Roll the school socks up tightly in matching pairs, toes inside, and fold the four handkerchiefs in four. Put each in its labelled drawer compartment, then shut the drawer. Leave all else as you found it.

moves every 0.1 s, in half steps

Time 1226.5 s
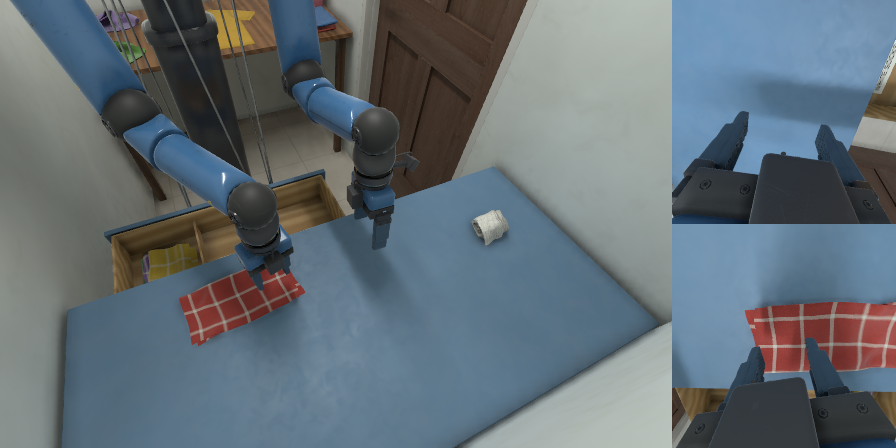C553 R471658333500600500418500442053e407594383 L522640352505599486467515593084e484600430

R518536515500518500500 L534492517
R515544511500514500500 L530494516500500500503
R510540507501508498500 L523496513
R507530503501504498500 L517496510
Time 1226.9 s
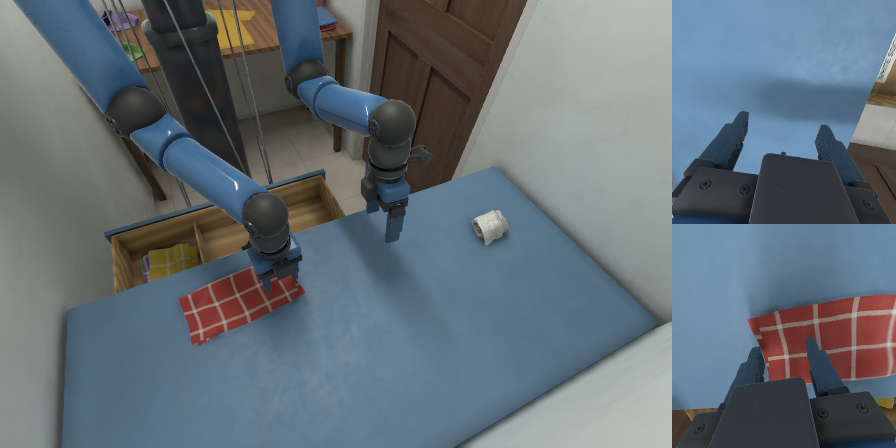C553 R473667335500600500413500450053e410592382 L528639355505599486467515593084e486600430

R501516503 L508498506
hold
hold
R500498500
R500500500
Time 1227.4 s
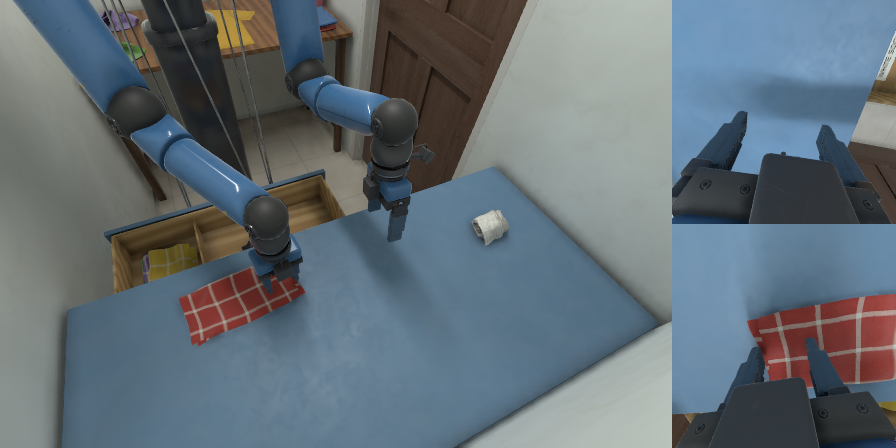C553 R474668336500600500413500450053e411592382 L529639355505599486467515593087e486600430

hold
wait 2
R500502500500502500500
R502504501
R502506501
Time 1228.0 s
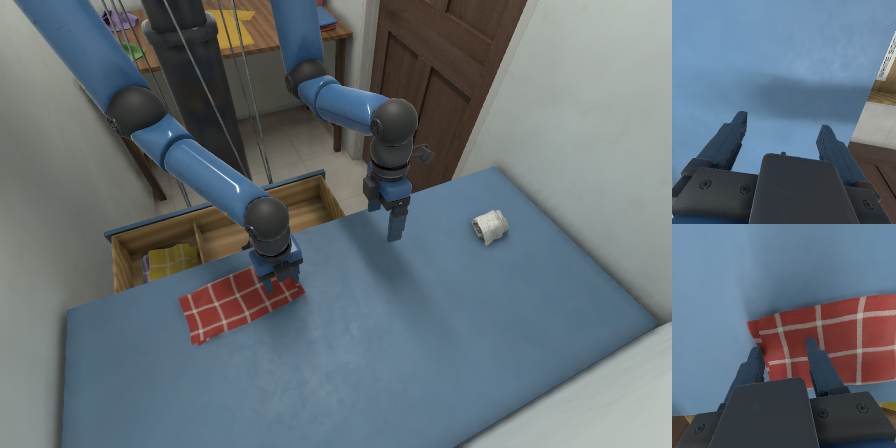C553 R474669336500600500413500451053e411592382 L529639355505599486467515593087e486600430

R502506501497500501500
R502506501
R502506501
R502502501500502500500
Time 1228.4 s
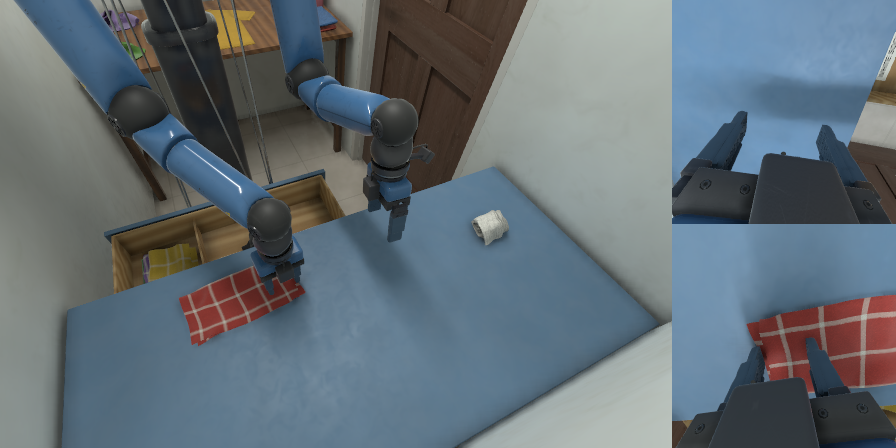C553 R474671336500600499413499451053e412592382 L529639355505599486467515593087e486600430

hold
hold
hold
R497504501
R498508499
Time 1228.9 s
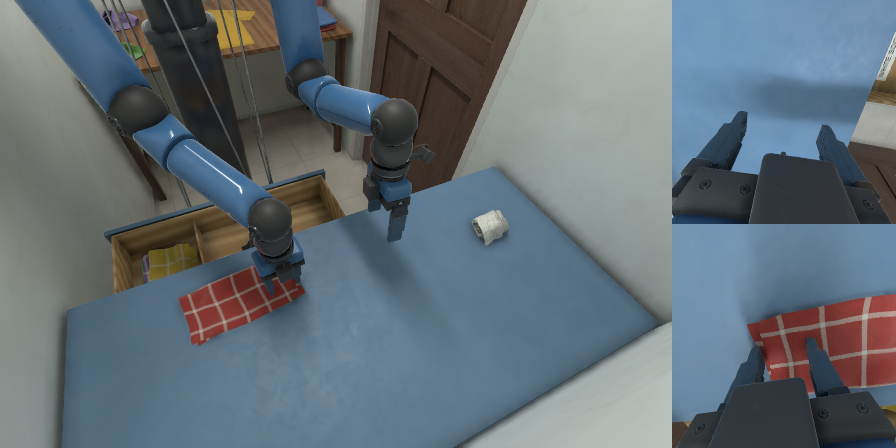C553 R474671336500600499412499452053e412592382 L529639355505599486467515593087e486600430

R500512500
R500512500
R500512500
R499510502
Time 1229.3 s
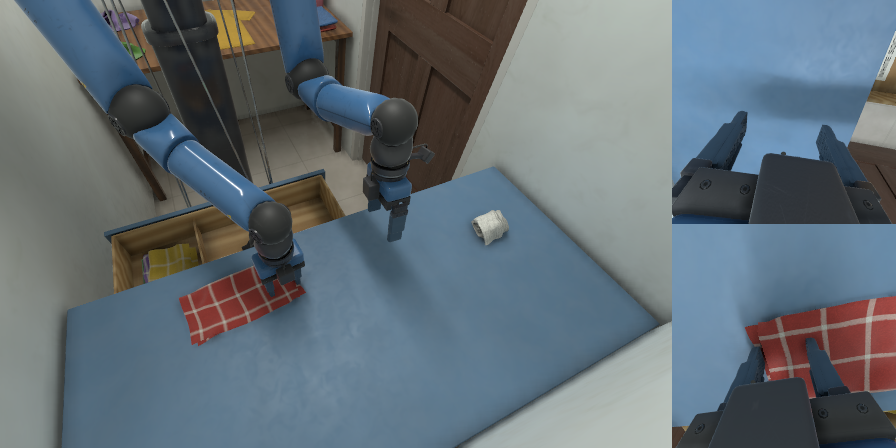C553 R474673336500600499412499452053e413591381 L529639356505599486467515593087e486600430

hold
R497508501
hold
hold
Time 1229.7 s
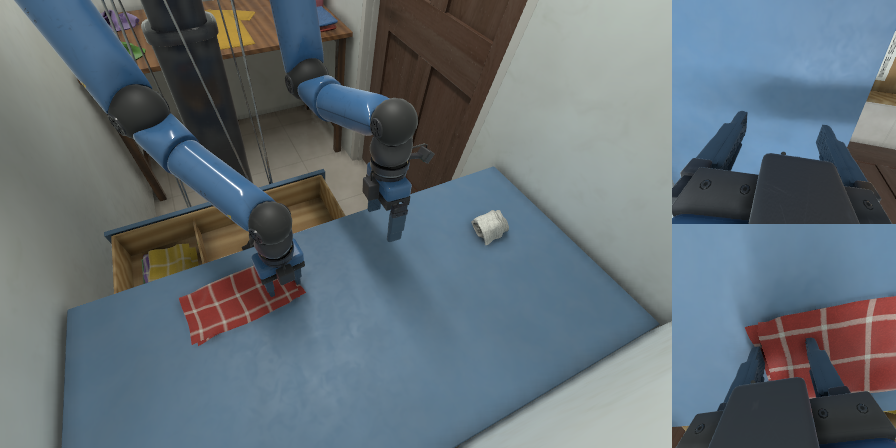C553 R474673336500600499412500452053e413591381 L529639356505599486467515593087e486600430

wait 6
R499506502500500500492
hold
R497508501
hold
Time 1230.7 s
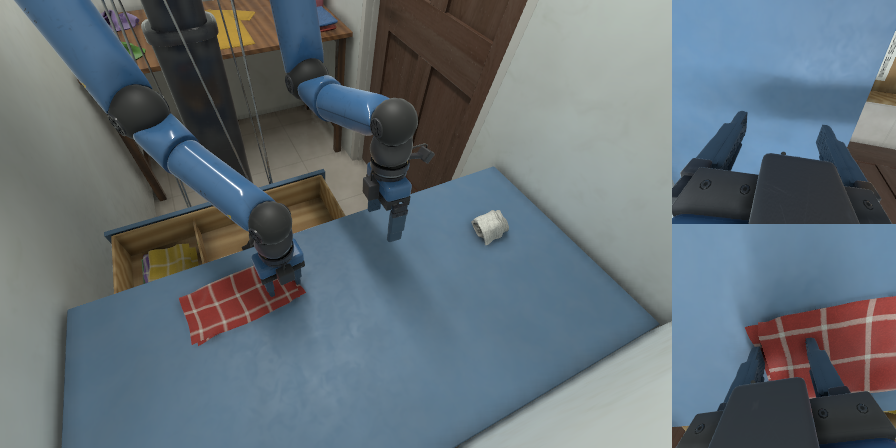C553 R474673336500600499412500452053e413591381 L529639356505599486467515593087e486600430

hold
hold
R497508501502500501496
R496508500
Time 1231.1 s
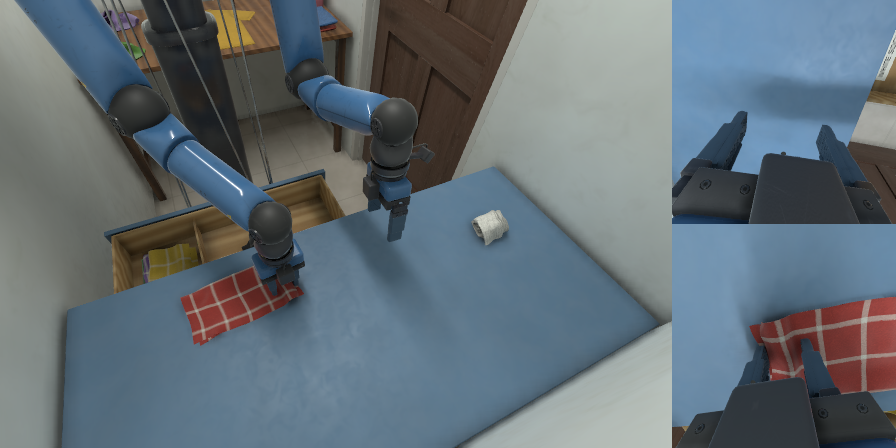C553 R474673336500600500412500452041e413591381 L529639356505599486467515593087e486600430

R494508499500500500494
R492508499
R492508499
R490510498
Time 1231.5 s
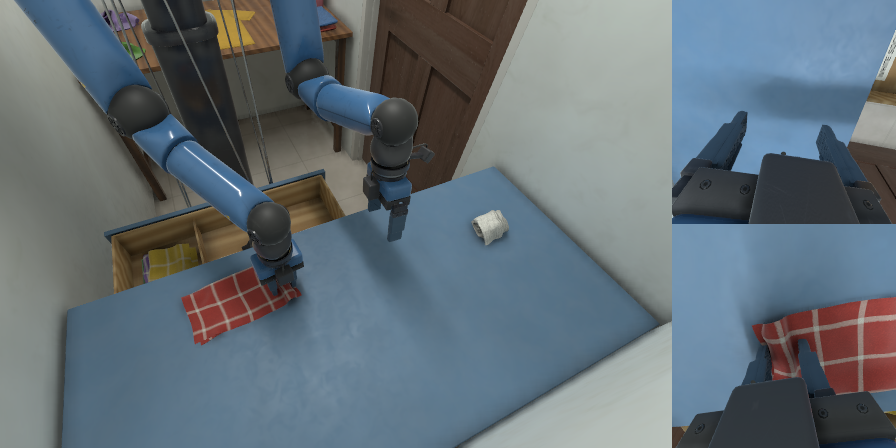C553 R474673335500600499412500452035e412591381 L529639356505599486467515593087e487600430

R490510498
hold
hold
hold
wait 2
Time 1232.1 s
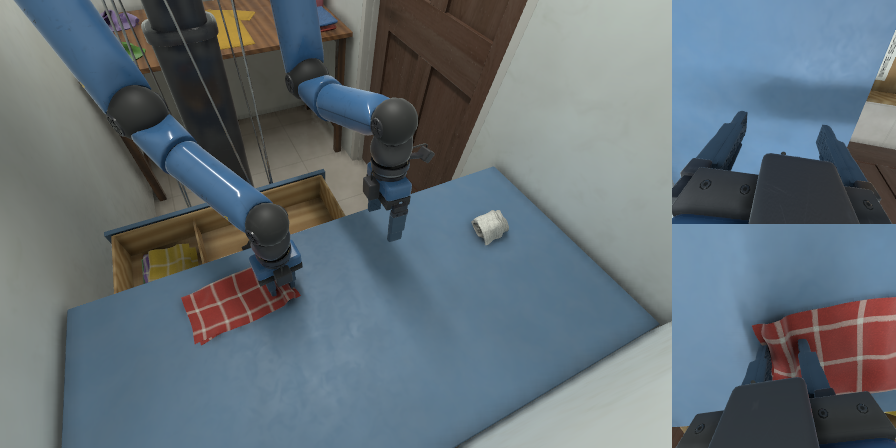C553 R473673335500600499412500452035e412591381 L529639356505599486467515593087e486600430

R493510501500500500493
hold
hold
R496510500501500503504
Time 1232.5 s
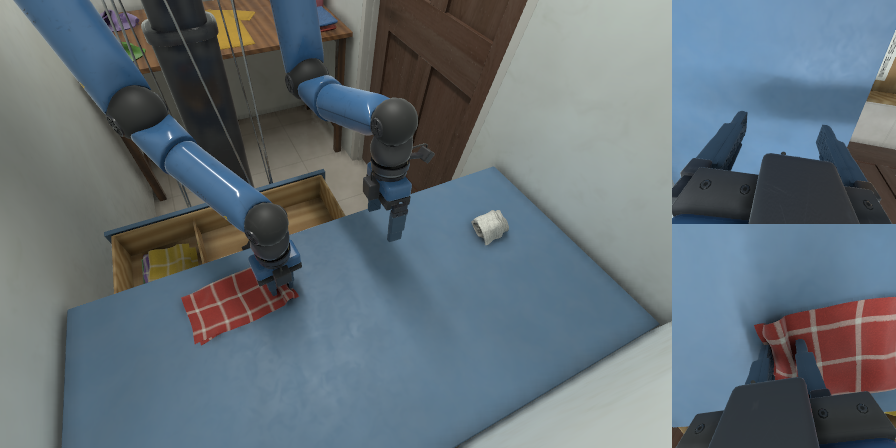C553 R473673335500600499412500452029e411592381 L529639356505599486467515593087e486600430

R496510500502500501510
hold
R496508500500500500496
R494508499
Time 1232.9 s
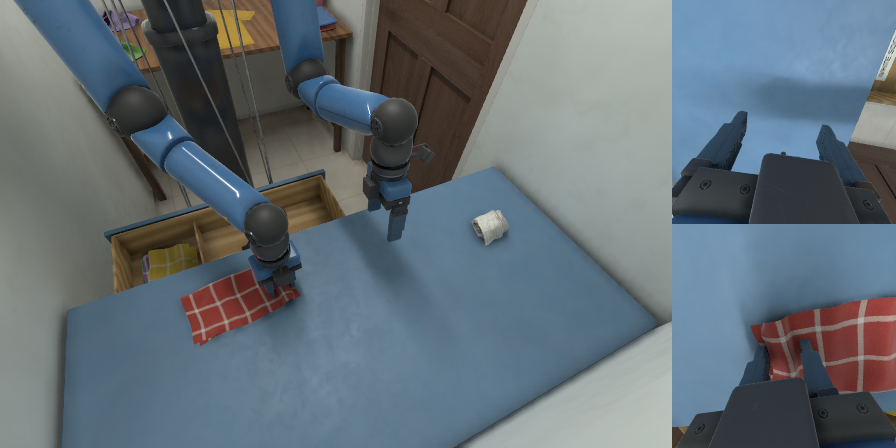C553 R473673335500600499413500452039e412591381 L529639356505599486467515593087e486600430

R492510499500500500490
R490508498500500500490
R490508498502500501490
R492508499502500501490
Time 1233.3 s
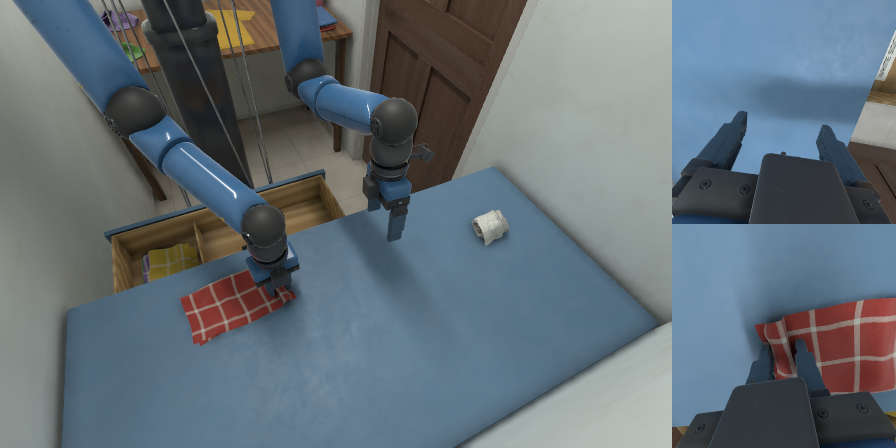C553 R472673334500600500412500452029e411592381 L529639356505599486467515593087e486600430

R492508499500500500490
R492510499500500500490
R490508498499500502490
R491508500500500500490
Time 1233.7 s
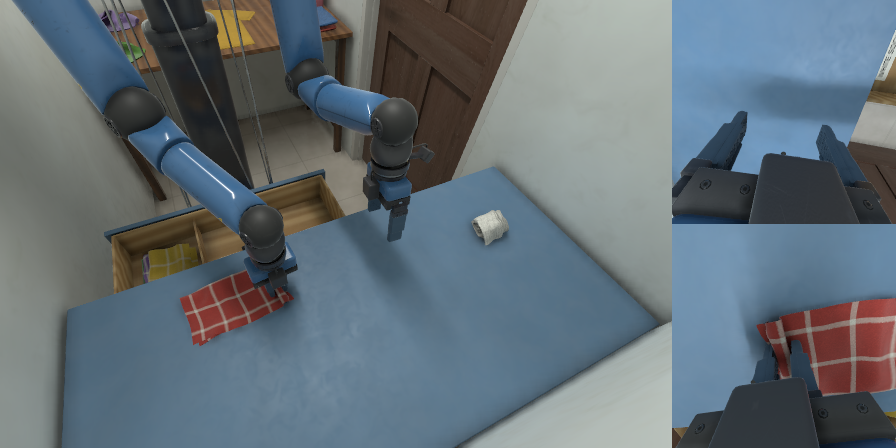C553 R471673333500600499413499452019e410592381 L529639356505599486467515593087e486600430

R491510500502500501490
R490510498502500501490
R490510498500500500494
R490508498500500500495
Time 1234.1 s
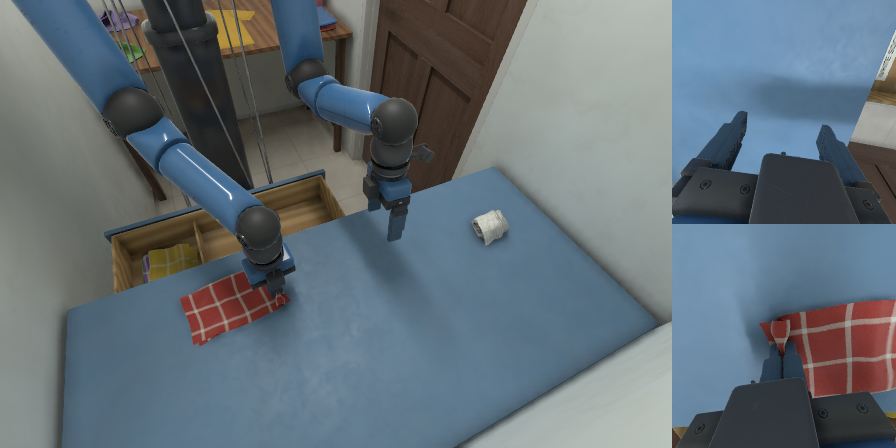C553 R470673333500600499413500451006e409592381 L529639356505599486467515593087e486600430

hold
R494508499
hold
R493510501499500502490
hold
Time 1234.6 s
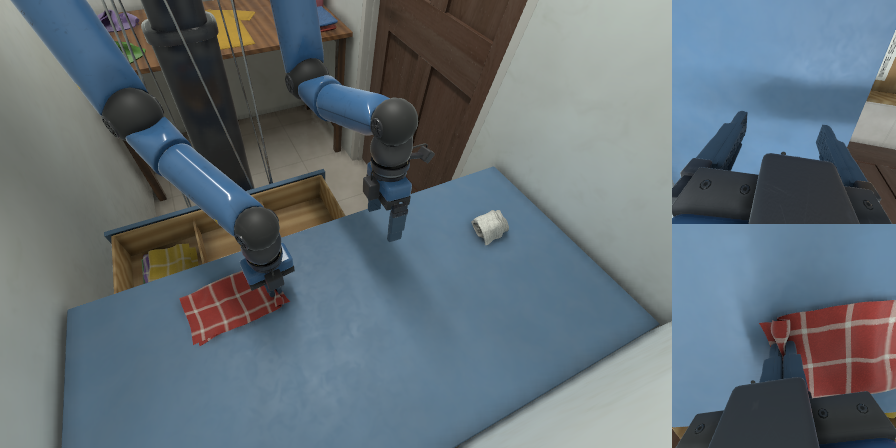C553 R469673333500600499413500451006e409593381 L529639356505599486467515593087e486600430

hold
hold
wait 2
R497500501
R496500500502502501500
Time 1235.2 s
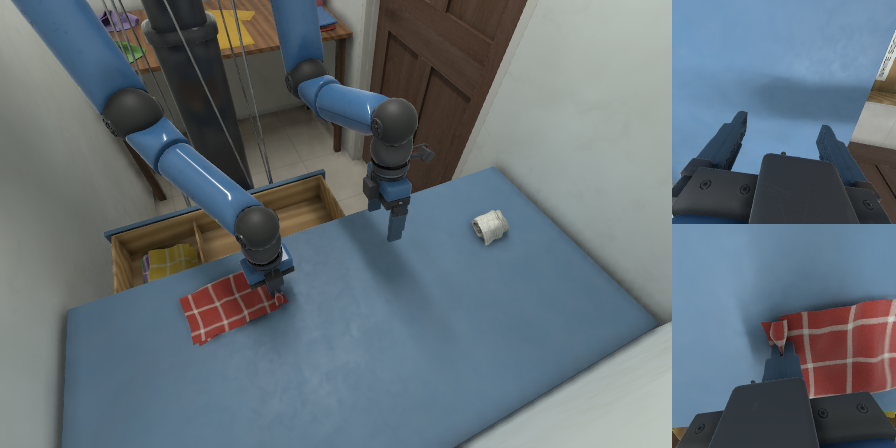C553 R469672333500600499413499451003e409593381 L529639356505599486467515593087e486600430

R497494501
R497486501502502501500 L500498500
R499480502502502501500
R500478500
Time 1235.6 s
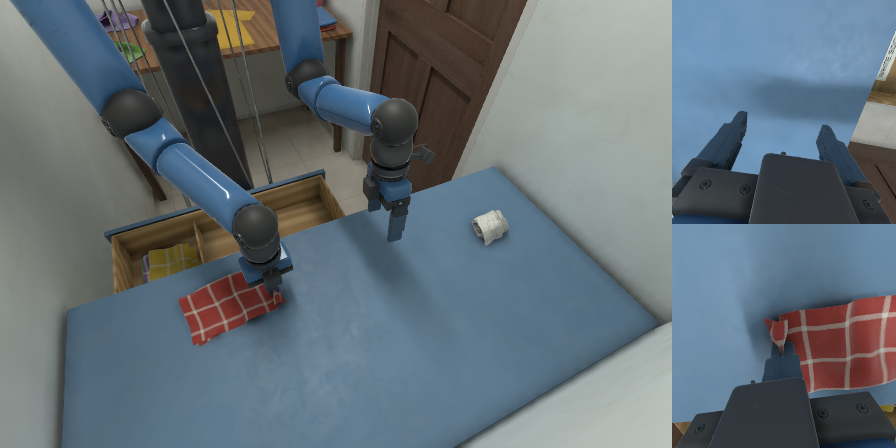C553 R468671333499600500412499453002e408593382 L529639355505599486467515593087e487600430

R498478499500502500500
R496478498
R496478498
R496480498
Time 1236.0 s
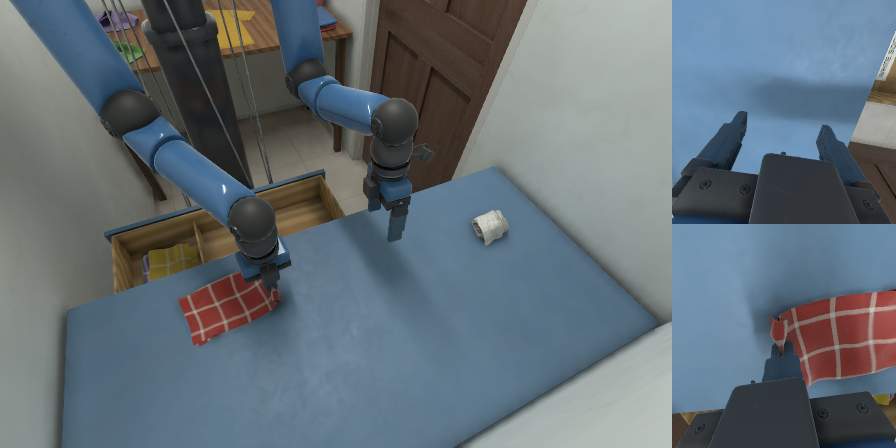C553 R468665332499600500411500454002e407594382 L529639355505599486467515593087e487600430

R494482499500502500500
R494484499
R496486498
R498490499
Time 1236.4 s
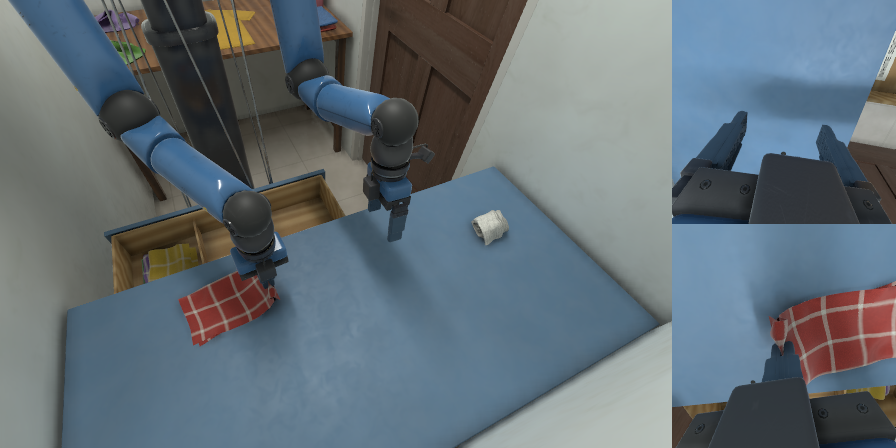C553 R467661332499600500411500454002e406594383 L529639355505599486467515593087e487600430

R498494499
hold
hold
hold
R496494498
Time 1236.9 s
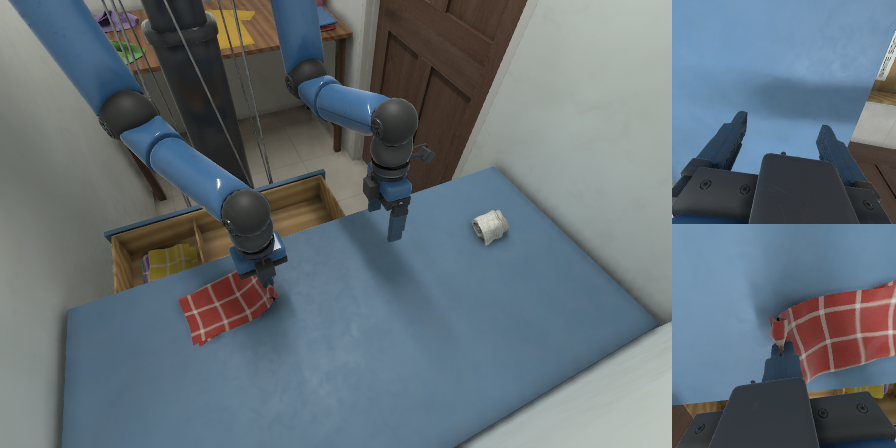C553 R467661332499600500411500454002e406594383 L529639355505599486467515593087e487600430

R490488498500502500500
R482480496500504500500
R478474495501504498500
R475472493501504498500
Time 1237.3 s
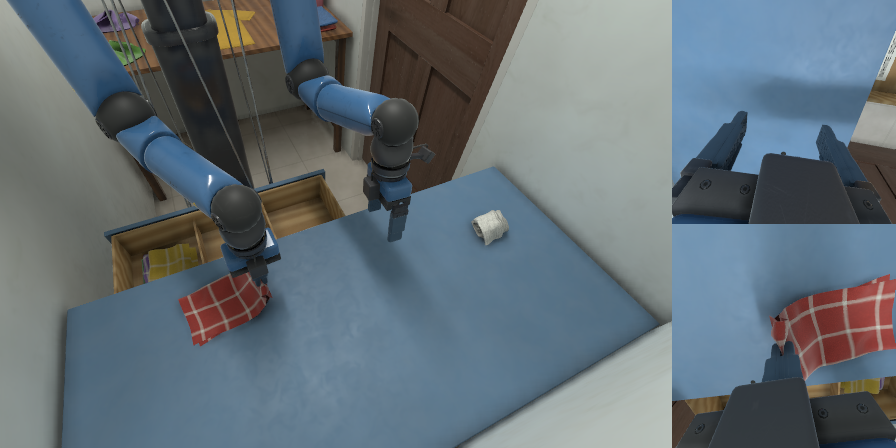C553 R463657331500600500410500456002e403596384 L529639355505599486467515593087e487600430

R475468493500504500500
R472466494500504500500
R472466494500504500500
R474466495502504501500
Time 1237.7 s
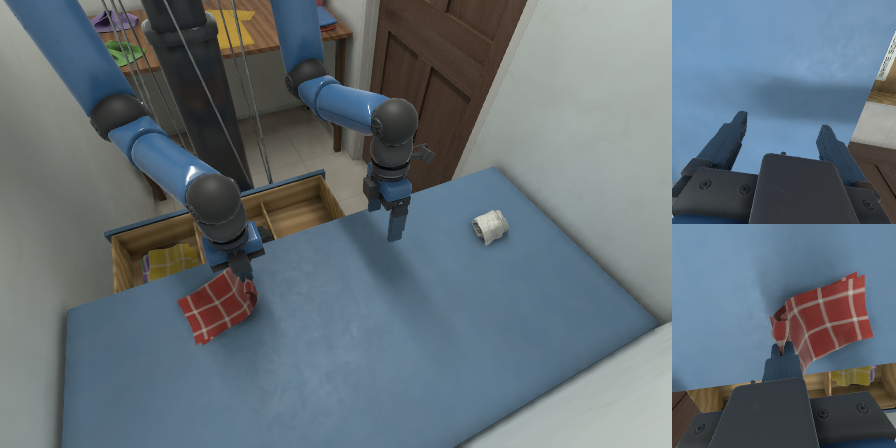C553 R457649330501600500409501459002e399597385 L529639355505599486467515593087e487600430

R474466495
R474466495
R474466495
R476466496
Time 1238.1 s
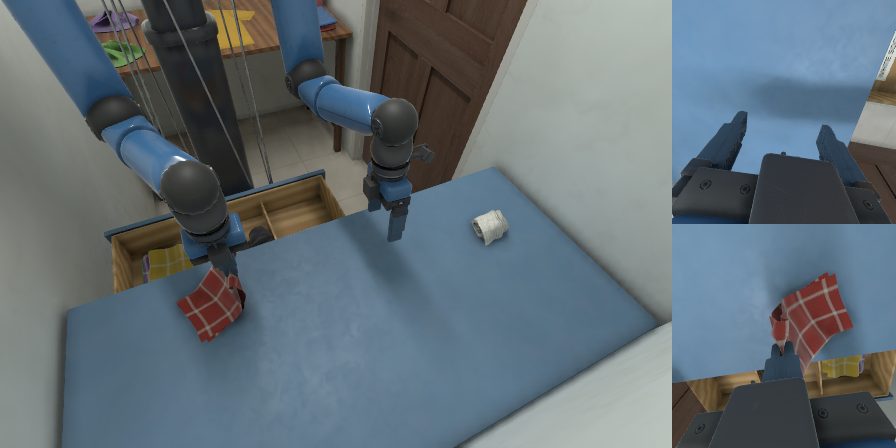C553 R451642328501600501408501460002e397598385 L529639355505599486467515593087e487600430

R479470497
R484478497
R488484497
R494492499
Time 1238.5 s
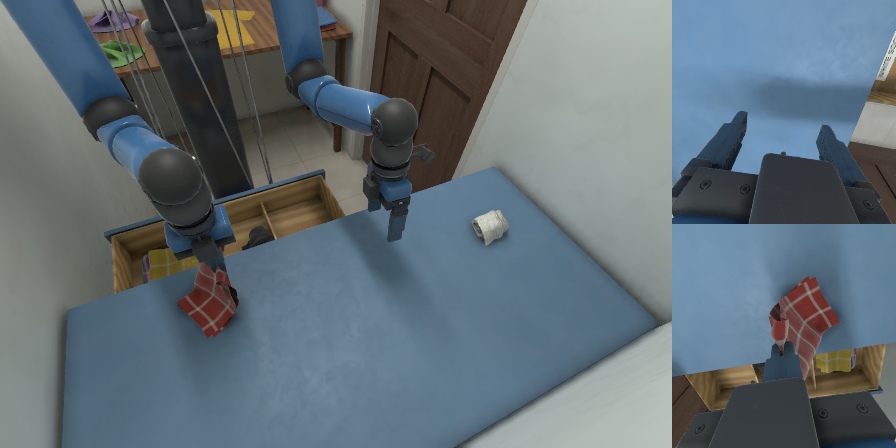C553 R448637328501600501408501460002e396598385 L529639355505599486467515593087e487600430

hold
hold
hold
R500496500 L500498500
R500486500e499488502 L500486500e501486498
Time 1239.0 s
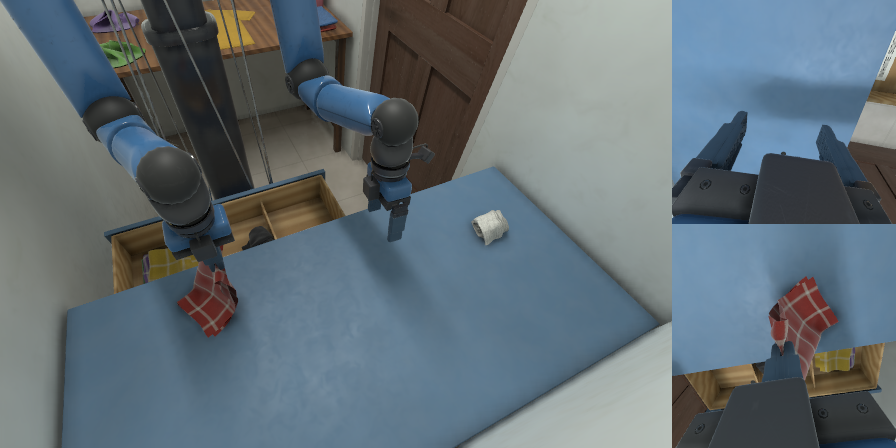C553 R447636328500600501408501460002e396598385 L529639355505599486467515593087e487600430

R500470500e499470502 L500470500e500470500
R499458502e499460502 L499458502e500460500
R499452502e500458500 L499452502e501458498
R499450502e503458499 L499450502e502458496
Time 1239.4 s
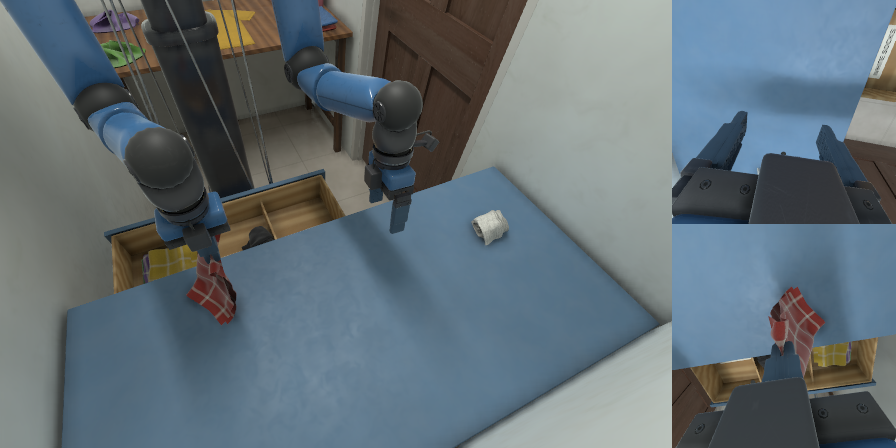C553 R447629328500600501408501460002e396590385 L529632355505599486467515593087e487592430

R500456500e500460500 L500456500e501460498
R500470500e499462502 L500470500e500462500
Re498476504 Le499474502
R500498500
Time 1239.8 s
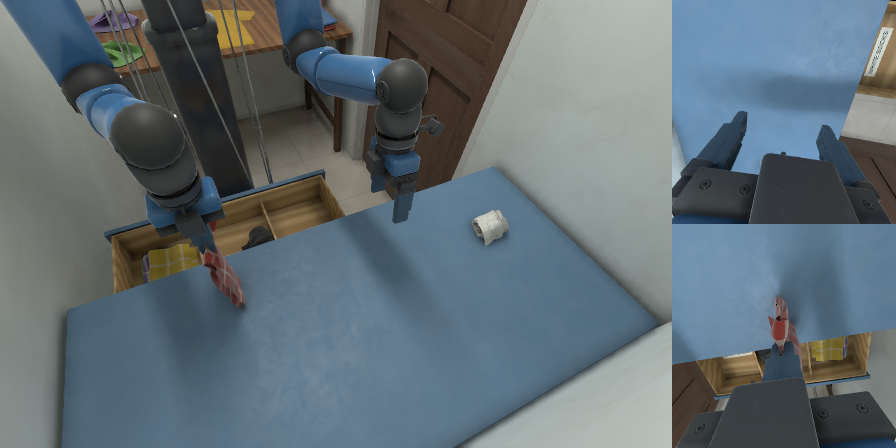C553 R447621328500600501408501460002e396583385 L529624355505599486467514593087e487585430

hold
hold
hold
hold
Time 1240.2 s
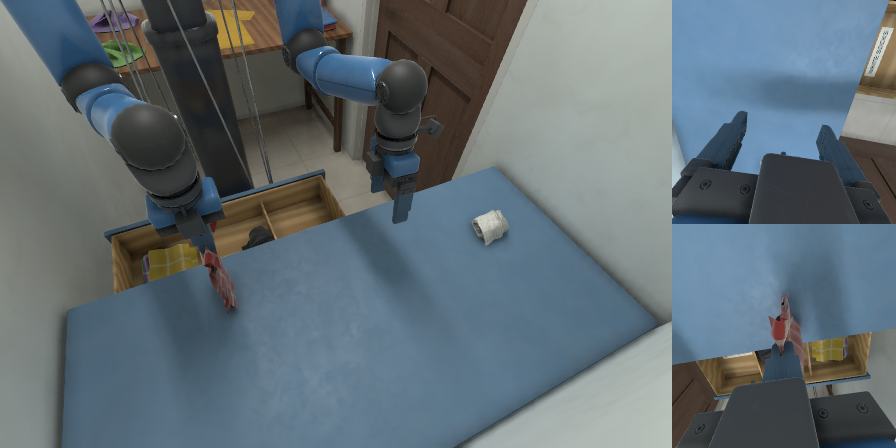C553 R447621328500600501408501460002e396583385 L529624356505599486467514593087e486585430

hold
L500498500
R498500504498500499500
R496500509
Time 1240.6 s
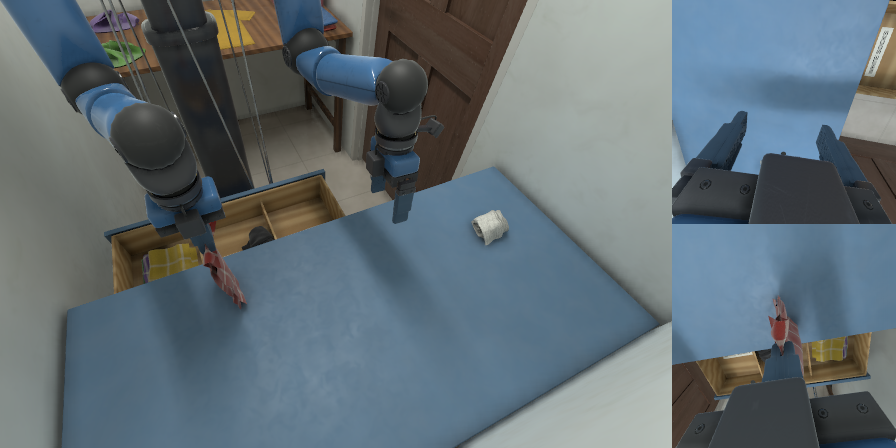C553 R447621328501600500408501460002e396583385 L529624355505599486467515593087e487585430

R493500515498500499500
R488498521498500499500
R485498528496500498500
R483500532
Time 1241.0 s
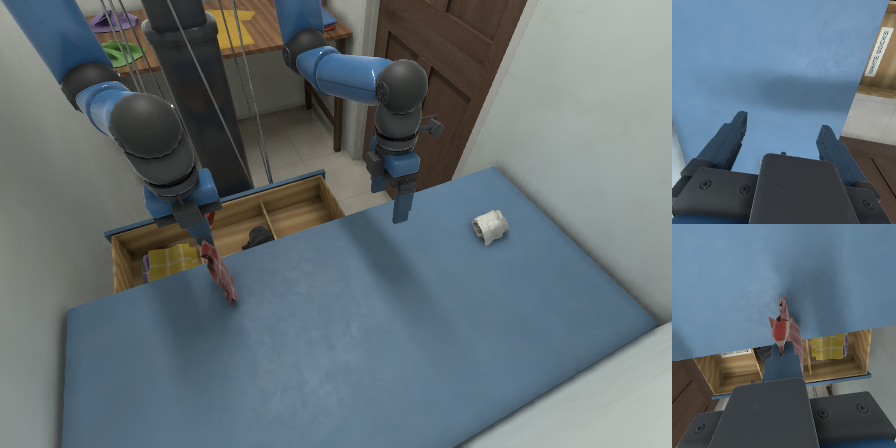C553 R445620332501600499409501460002e392585390 L529624355505599486467515593087e487585430

R483500532496500498500
R483500532
R481502533496500498500
R481502533496500500500
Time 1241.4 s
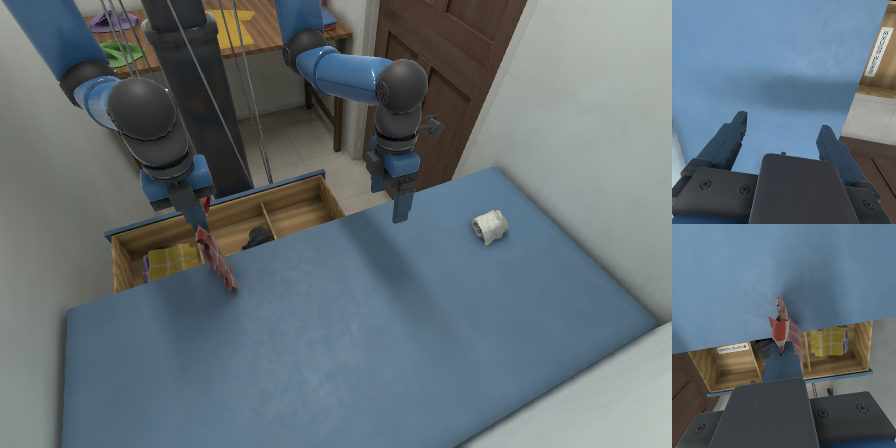C553 R441621340503600495409501459002e386587397 L529624355505599486467515593087e487585430

R483502532496500500500
R483500532496500498500
R483500534
R483502534496502498500
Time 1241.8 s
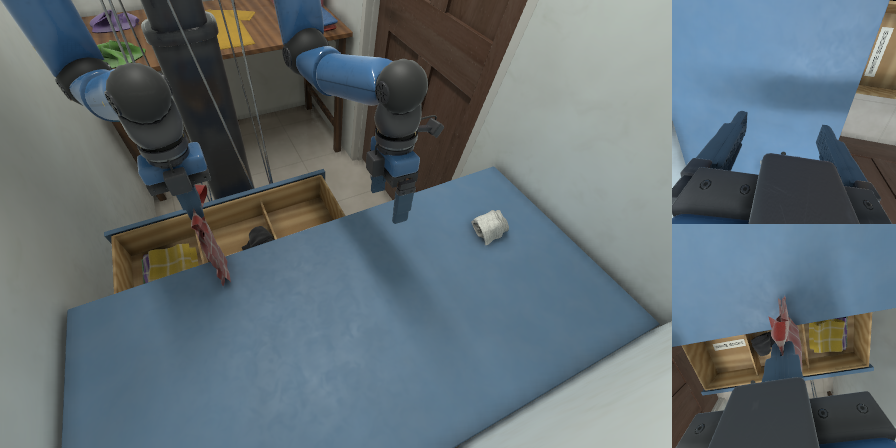C553 R438621346503600493409500459002e380588403 L529624355505599486467515593087e487585430

R482502531
R482502531498500499500
R483502532
R483504534502500501500
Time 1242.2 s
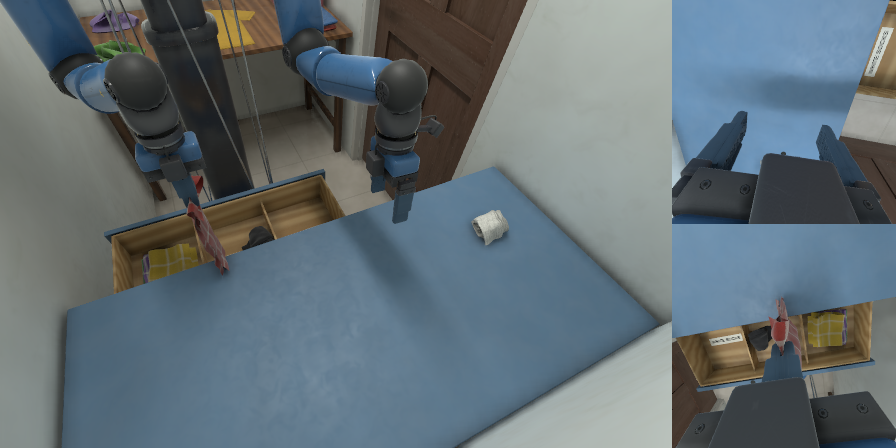C553 R434621354504599490408500460002e374588410 L529624355505599486467515593087e487585430

R483506534505500502500
R481508533505500502500
R483510534505500502500
R483512534
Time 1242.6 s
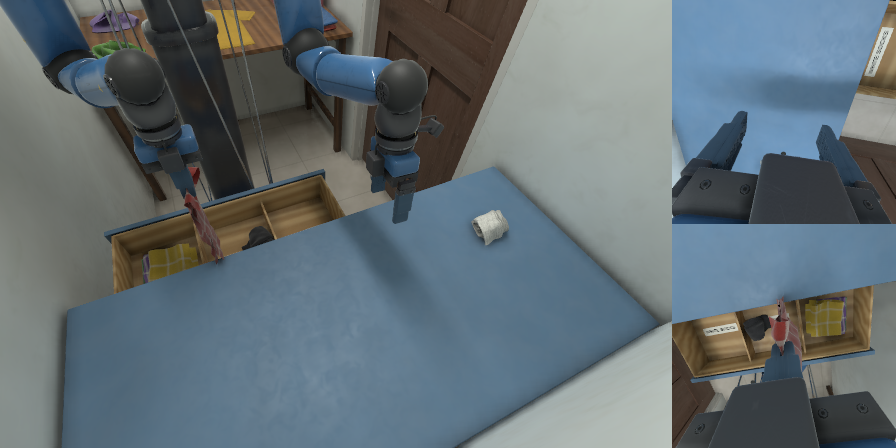C553 R430623361502600493408500460002e369588414 L529624355505599486467515593087e487585430

R483510534504500502500
R481512533506500501500
R482512531506500501500
R485512528504500502500
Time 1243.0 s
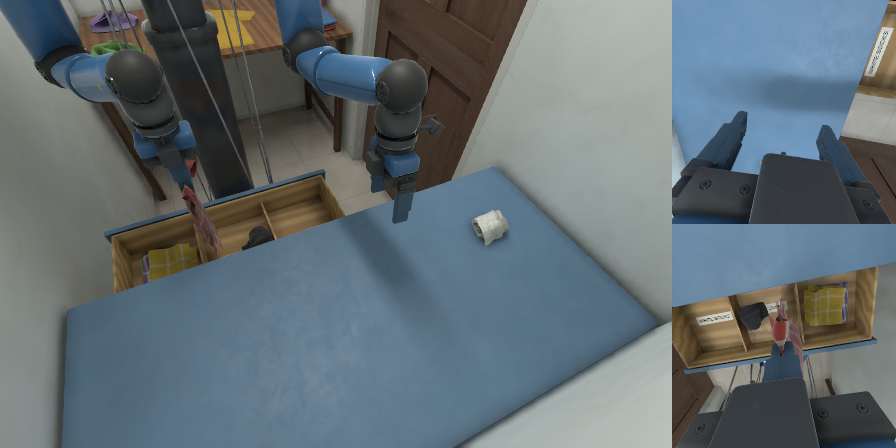C553 R426626368501600497409500460002e363587418 L529624355505599486467515593087e487585430

R487510525504500502500
R490508517
R494504513502500501500
R498502505
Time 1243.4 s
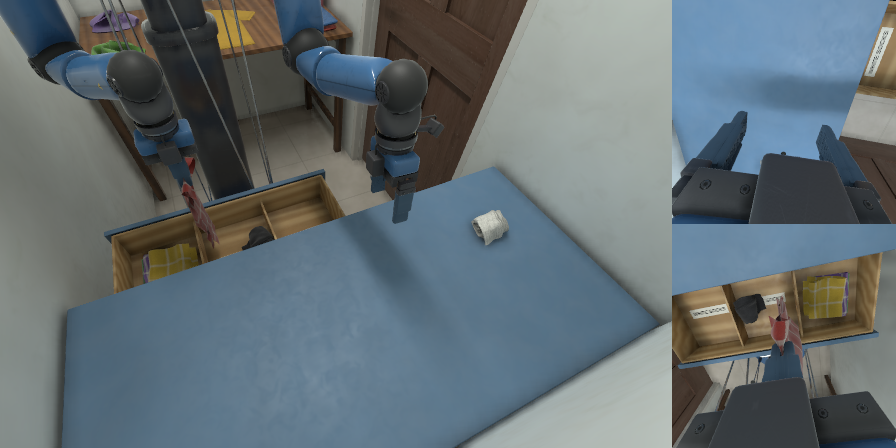C553 R423628373500600499409500459002e360587419 L529624355505599486467515593087e487585430

hold
hold
hold
hold
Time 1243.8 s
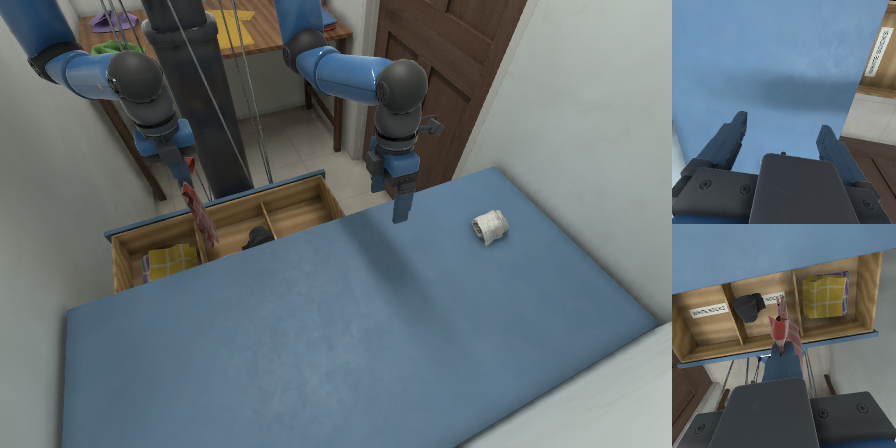C553 R423628373500600500409500459002e360587420 L529624355505599486467515593087e487585430

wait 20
R496502498
R491506496
R483512494
R479516493
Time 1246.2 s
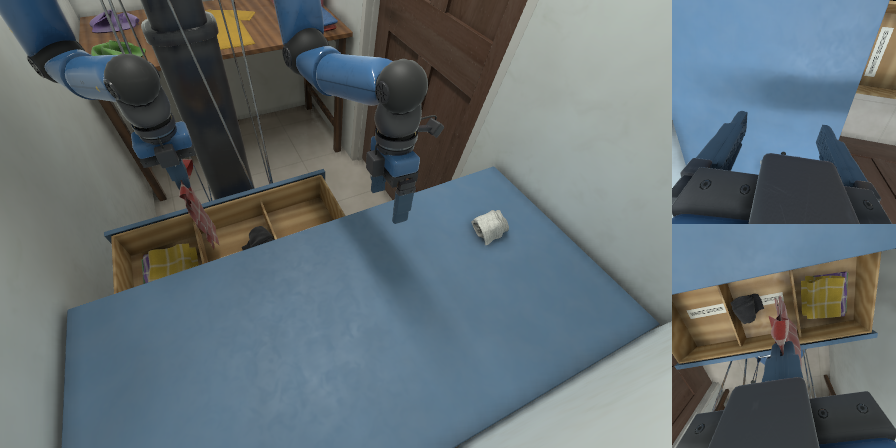C553 R421630373500600500409500459002e359586421 L529624355505599486467515593087e487585430

R476518489
R474520488
R474522490
R476524489
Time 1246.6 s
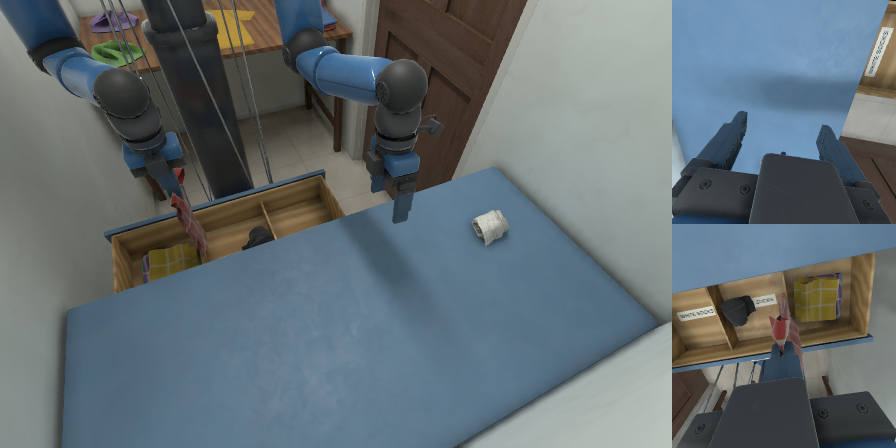C553 R416634370500600500409500459002e358585425 L529624355505599486467515593087e487585430

R476524489
R476524489
R477524492
R477524492
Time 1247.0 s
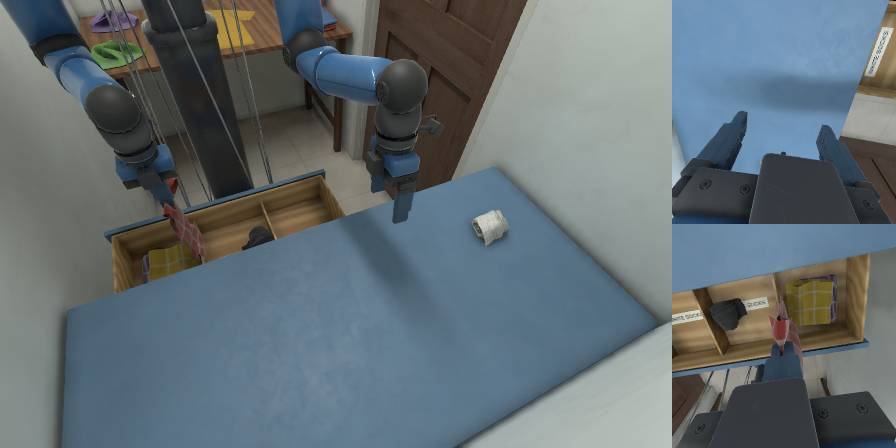C553 R411640368500600500409500459002e358585428 L529624355505599486467515593087e487585430

R478524490
R476522489
R473520488
R471516487
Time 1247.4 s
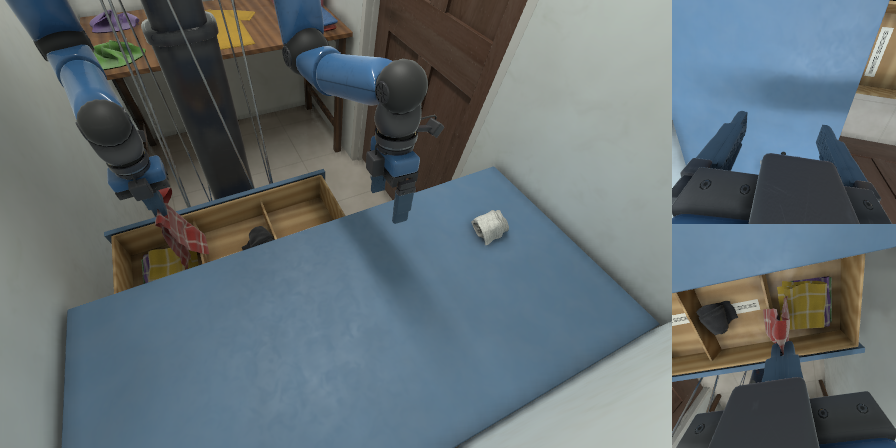C553 R405645366500600500409500459002e359584431 L529624355505599486467515593087e487585430

R471514487
R471514487
R471514487
R470514489
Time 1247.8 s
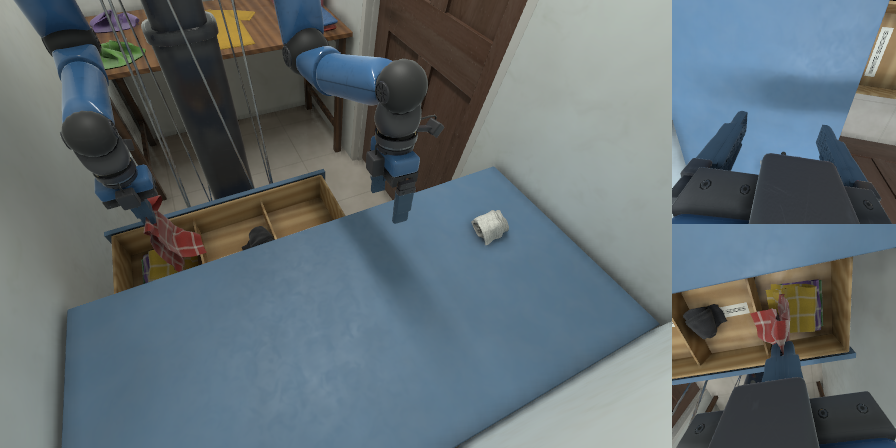C553 R399648363501600500409500459002e362584434 L529624355505599486467515593087e487585430

R470514489
R471516487
R473518486501502503500
R474522488
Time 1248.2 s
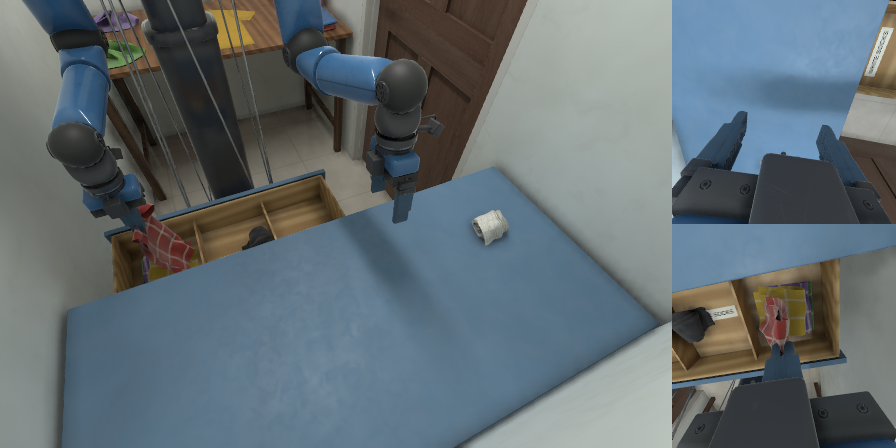C553 R392652360500600500408500460002e366584435 L529624356505599486467515593087e487585430

R476524489500500500500
R478524490
R480524491
R480526491
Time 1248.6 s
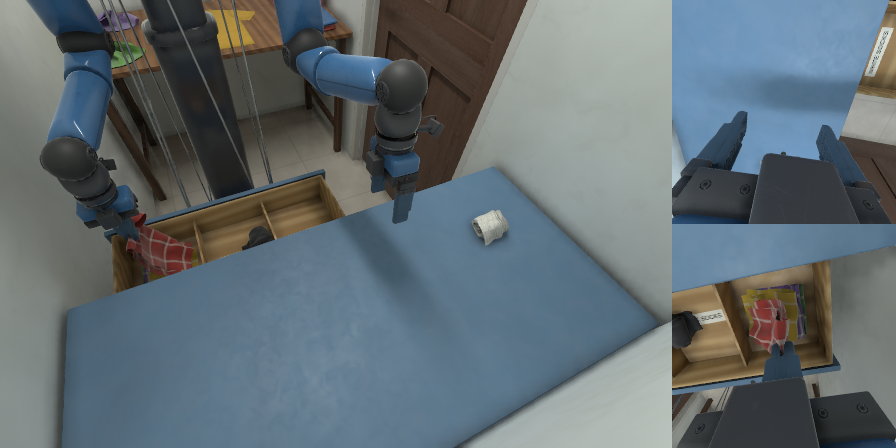C553 R388657358500600500408500460002e369585434 L529624355505599486467515593087e487585430

R480528491
R482528492
R482528492
R482528492
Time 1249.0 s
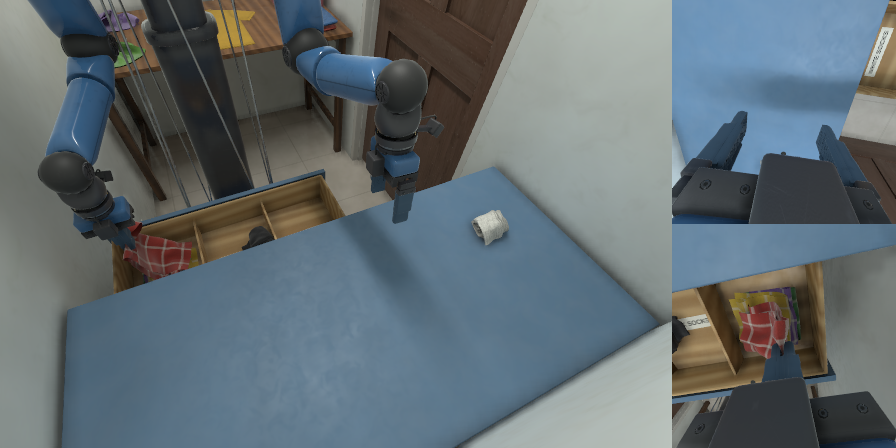C553 R383664356500600500408500460002e371585432 L529624355505599486467515593087e487585430

R482528492
R484528493
R483530494
R483530494
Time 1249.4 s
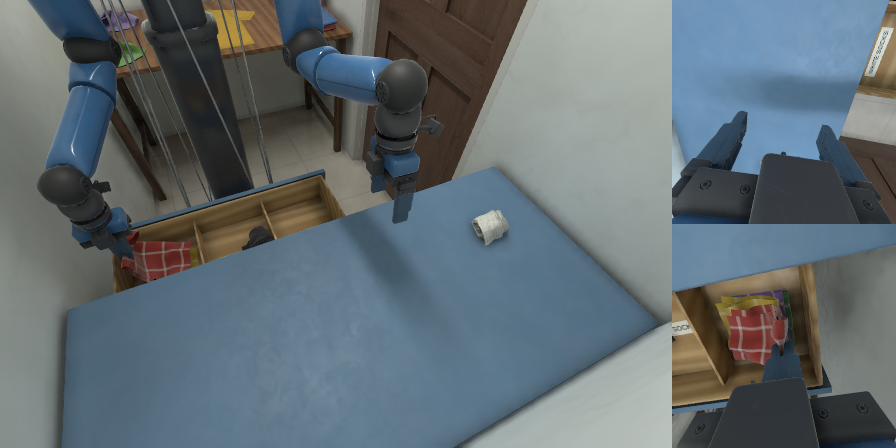C553 R379670354500600500408500460002e373586429 L529624355505599486467515593087e487585430

R485526493
R487524494
R489518495
R493512497
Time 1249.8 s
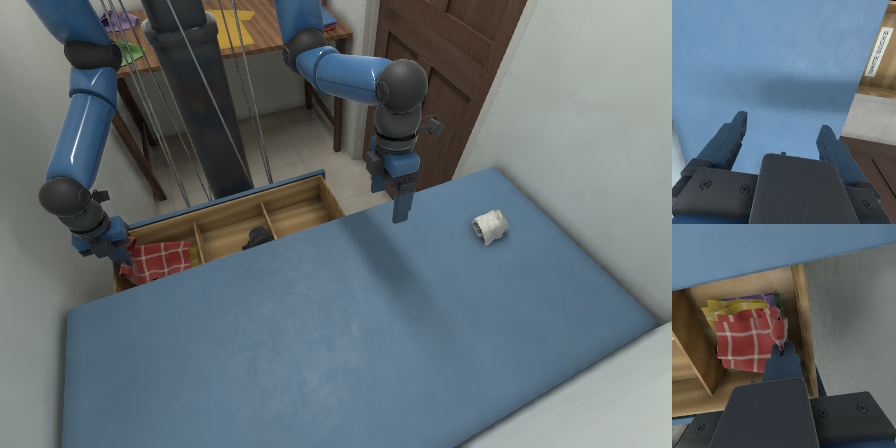C553 R376677353500600500408500460002e374587426 L529624355505599486467515593087e487585430

R496506498
hold
hold
hold
R505500502
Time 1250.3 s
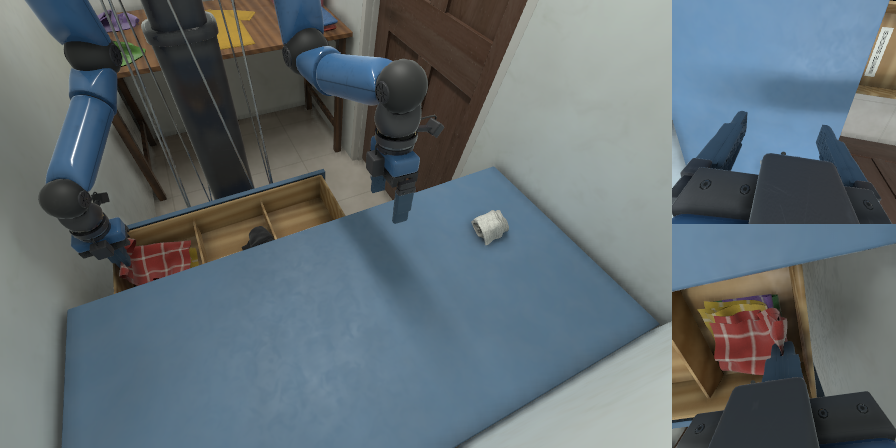C553 R375677353500600500408500460002e375587426 L529624355505599486467515593087e487585430

R509500504
R513500506
R516502509
R517502510
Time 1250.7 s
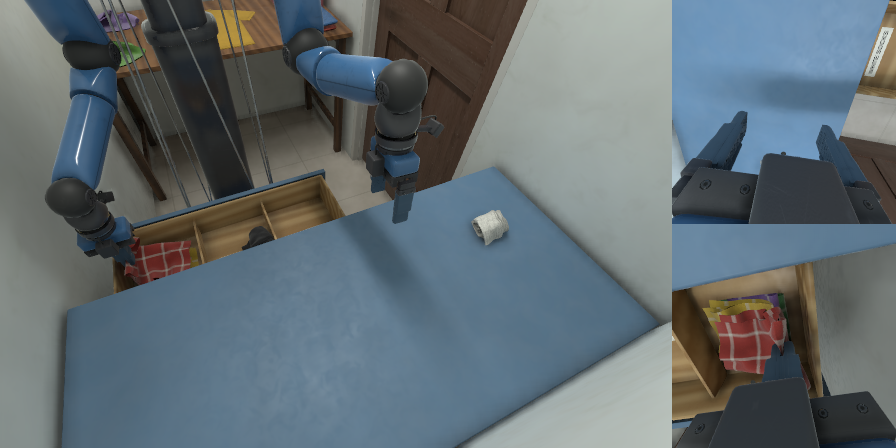C553 R378678354500600500408500460002e374587427 L529624355505599486467515593087e487585430

R520504509
R520506509
R517510510
R517514510
